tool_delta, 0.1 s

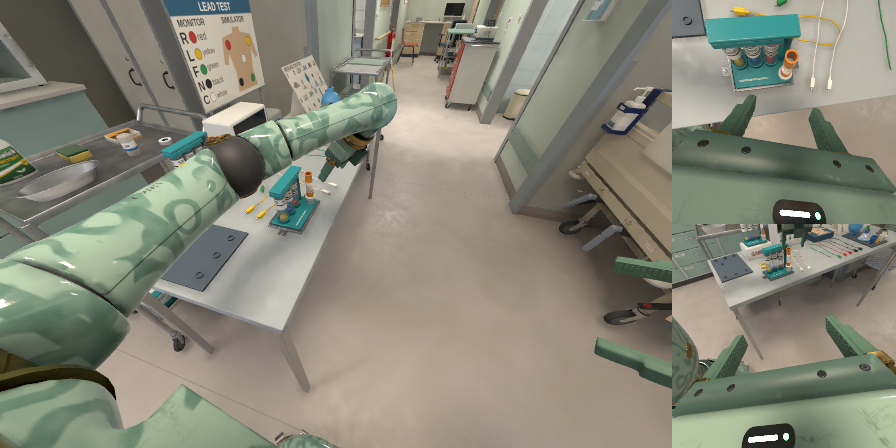R 318 239 115, -61 44 66, 66 -17 73, 110. L -8 321 538, -41 86 31, 61 0 80, 75. Base. Camera 495, 0 70 71, 100 0 0

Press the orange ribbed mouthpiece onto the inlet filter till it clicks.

R500500500 L496500488501500500500 B500500500
